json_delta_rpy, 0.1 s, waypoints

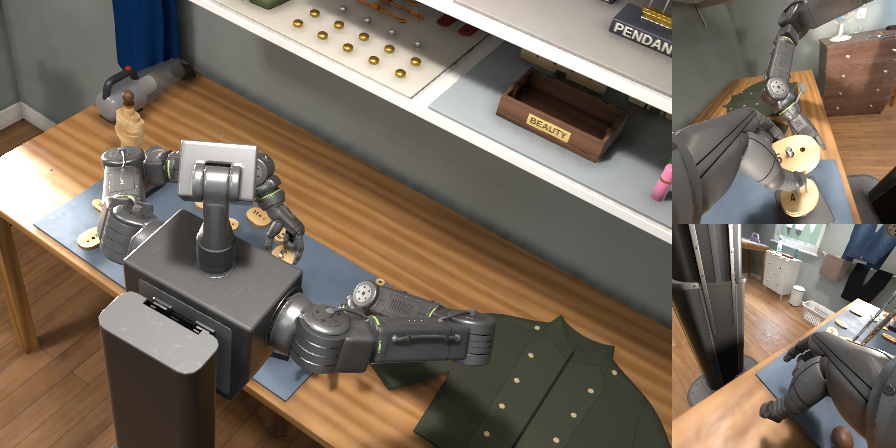R 273 -115 109, -41 -13 -90, -30 95 0, 43, tips 12 1 104, 13 77 105, 6 37 62, -8 34 55, -18 33 50. L 353 32 289, -48 -15 -86, -30 95 0, 32, tips 14 -8 105, 13 -67 105, 5 -38 53, -9 -36 47, -18 -35 43. Base. Camera -721 -552 1596, 66 29 -70, 50 -86 11

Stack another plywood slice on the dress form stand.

{"right": {"position": {"x": 0.2, "y": -0.3, "z": -0.1}, "grip": 0.53, "thumb": {"thumb_x": 0.8, "thumb_y": 0.3, "thumb_z": 0.0}, "index": {"index_x": 0.0, "index_y": 0.1, "index_z": 0.0}, "middle": {"middle_x": 0.0, "middle_y": 0.0, "middle_z": -0.2}, "ring": {"ring_x": -0.1, "ring_y": 0.1, "ring_z": -0.9}, "little": {"little_x": 0.1, "little_y": 0.1, "little_z": -0.7}}, "left": {"position": {"x": -0.8, "y": 0.0, "z": -19.5}, "rotation": {"roll": 0.0, "pitch": -0.6, "yaw": -0.6}, "grip": 0.20, "thumb": {"thumb_x": 2.0, "thumb_y": -22.0, "thumb_z": -3.0}, "index": {"index_x": 2.0, "index_y": 21.0, "index_z": -4.0}, "middle": {"middle_x": 0.0, "middle_y": 1.0, "middle_z": 0.7}, "ring": {"ring_x": -0.5, "ring_y": 0.5, "ring_z": -0.3}, "little": {"little_x": 0.9, "little_y": 1.7, "little_z": 1.6}}, "base": {"forward": 0.0, "left": 0.9, "turn_left": 0.1}}
